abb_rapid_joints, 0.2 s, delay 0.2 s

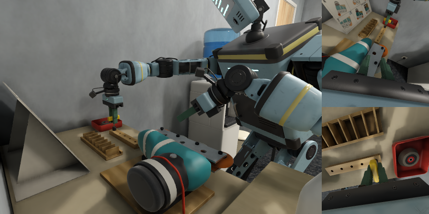R joints 116 17 -95 41 -87 85 2, 683 -226 73, -1 0 -100, 37 -93 0, 15. L joints 81 52 -51 129 -115 60 16, 494 113 175, 47 -62 -62, -79 -61 1, 30. Torso joints 393. Base. Camera 770 632 357, -34 -91 -25, -94 35 1
T_ROB_R: MoveAbsJ [115.5,17.2,-94.6,41.1,-87.5,85.4,2.4], vmax, fine, tool0;
T_ROB_R: g_MoveTo 15.3;
T_ROB_L: MoveAbsJ [81.0,51.9,-50.5,129.2,-115.2,60.3,16.4], vmax, fine, tool0;
T_ROB_L: g_MoveTo 30.0;
Set_torso [392.8];
Set_base [0.0,0.0,0.0];

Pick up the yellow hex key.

T_ROB_R: MoveAbsJ [115.5,17.1,-94.6,40.9,-87.5,85.3,2.3], vmax, fine, tool0;
T_ROB_R: g_MoveTo 0.1;
T_ROB_L: MoveAbsJ [79.4,59.9,-48.7,128.7,-103.5,52.1,4.1], vmax, fine, tool0;
